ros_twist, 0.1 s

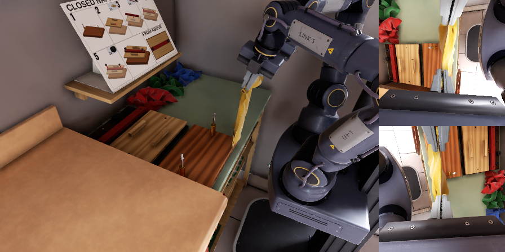R 292 -4 315, 30 14 -94, 95 -9 29, 2. L 306 107 316, 28 -16 -95, -95 10 -29, 3. Base. Camera 161 797 680, 35 -71 -61, -89 -45 1

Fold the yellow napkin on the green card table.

right_twist: {linear: {x: -0.010, y: 0.148, z: -0.007}, angular: {x: -0.02, y: 0.01, z: 0.10}}
right_gripper: {position: 0.002}
left_twist: {linear: {x: -0.024, y: 0.150, z: -0.007}, angular: {x: 0.00, y: 0.00, z: 0.10}}
left_gripper: {position: 0.001}
cmd_vel: {linear: {x: 0.000, y: 0.000}, angular: {z: 0.00}}
